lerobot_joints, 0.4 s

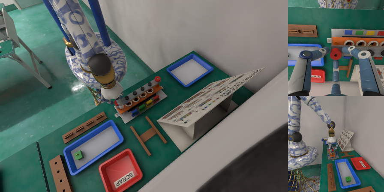R joints 10 11 8 130 -2 39 -62, 393 -14 122, 0 0 -100, 47 88 0, 38, tips 0 -27 146, 24 14 147, -23 14 146. Torso joints 518. Base. Camera 746 -61 678, -46 26 -85, 56 82 -5
{"j1.pos": 10.0, "j2.pos": 11.4, "j3.pos": 8.1, "j4.pos": 129.5, "j5.pos": -2.4, "j6.pos": 39.5, "j7.pos": -62.1, "grip.pos": 27, "thumb_x.pos": 0.0, "thumb_y.pos": -26.9, "thumb_z.pos": 146.3, "index_x.pos": 24.0, "index_y.pos": 13.6, "index_z.pos": 146.7, "middle_x.pos": -23.2, "middle_y.pos": 13.6, "middle_z.pos": 146.2, "t1.pos": 518.3, "forward.pos": 0.0, "left.pos": 0.0, "turn_left.pos": 0.0}

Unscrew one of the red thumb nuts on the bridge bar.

{"j1.pos": 3.3, "j2.pos": 11.3, "j3.pos": 0.5, "j4.pos": 129.5, "j5.pos": 0.5, "j6.pos": 39.7, "j7.pos": -13.3, "grip.pos": 28, "thumb_x.pos": 0.0, "thumb_y.pos": -26.7, "thumb_z.pos": 146.3, "index_x.pos": 23.4, "index_y.pos": 13.6, "index_z.pos": 146.7, "middle_x.pos": -23.7, "middle_y.pos": 14.0, "middle_z.pos": 146.1, "t1.pos": 518.3, "forward.pos": 0.2, "left.pos": 0.0, "turn_left.pos": 0.0}
